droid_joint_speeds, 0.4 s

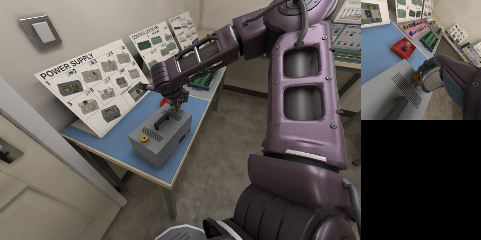R joints 135 41 -141 118 77 -76 121, 483 -237 131, 0 1 -100, 63 -78 0, 19, tips 12 23 105, 20 55 105, 5 55 105, -9 36 47, -18 35 43. Torso joints 599. Base. Head -31 46. Camera 121 -43 482, 60 -36 -72, -51 -86 0

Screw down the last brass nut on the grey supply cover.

[-0.34, 0.95, 0.62, 0.10, -0.27, 0.65, -2.34, 0.69, 0.000, -0.006, 0.000, 0.000, 0.001, 0.000, 0.000, 0.006, 0.000, 0.000, 0.001, 0.005, -0.001, -0.003, 0.003, 0.000, 0.000, 0.000, 0.000, 0.00, 0.00]
